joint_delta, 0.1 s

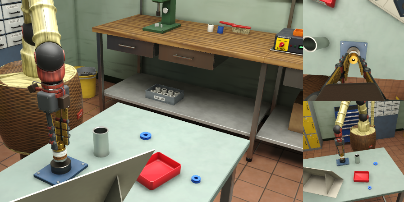R joints 58 18 26 94 0 41 -45, 329 -482 119, 0 0 -100, -23 -97 0, 28. Torso joints 268. Camera 789 -1364 704, -17 89 -42, 98 19 2

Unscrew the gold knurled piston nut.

R500496503503500495210491
